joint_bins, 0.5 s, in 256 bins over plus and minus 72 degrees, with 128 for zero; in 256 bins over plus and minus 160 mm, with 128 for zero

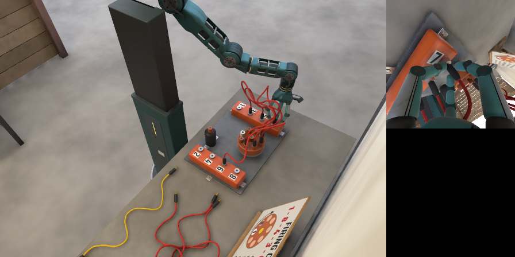R joints 65 36 48 0 -86 102, 194 -456 91, -63 -13 -77, -74 -20 64, 21, tips 0 -18 153, 18 10 151, -16 9 150. Torso joints 814. Base. Camera -720 -809 1180, 45 45 -77, 63 -77 -8

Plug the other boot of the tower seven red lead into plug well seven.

128 125 140 127 122 133 34 128 128 128 128 128 128 128 128 128 128 128 128 128
